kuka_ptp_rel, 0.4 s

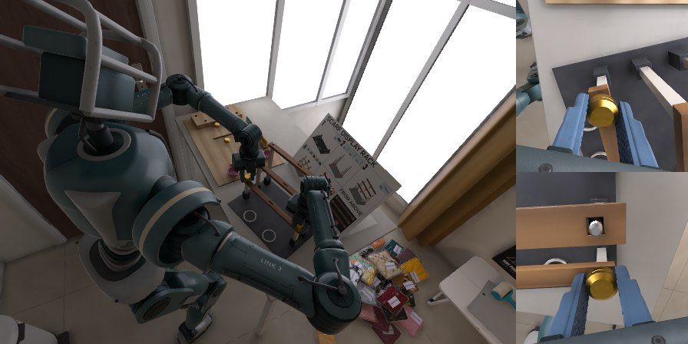R joints 80 75 -89 117 84 -84 38, 380 -341 131, 0 -1 -100, 8 -100 1, 28. L joints 90 2 -100 87 -89 81 -37, 408 -73 131, 0 0 -100, 85 -53 0, 28. Torso joints 397. Base. Camera -67 -487 869, 53 41 -74, 67 -74 8

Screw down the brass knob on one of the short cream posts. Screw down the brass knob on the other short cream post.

R: PTP_REL {A1 -2.59, A2 0.17, A3 2.89, A4 0.00, A5 -0.32, A6 -0.43, A7 46.78}
R: GRIP(0.0)
L: PTP_REL {A1 -0.28, A2 -0.07, A3 0.38, A4 -0.07, A5 -0.20, A6 0.40, A7 -47.01}
L: GRIP(0.0)
